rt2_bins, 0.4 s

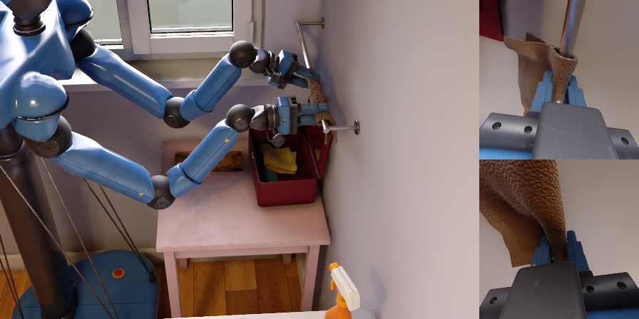R 782 -107 500, 100 1 4, -4 0 100, 24. L 775 48 500, 91 0 -42, 42 -1 91, 22. Base. Camera 495 -1392 1468, 4 75 -66, 100 -5 0

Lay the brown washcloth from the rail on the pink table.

0 128 128 128 128 128 128 207 128 128 128 128 128 128 207 128 128 128
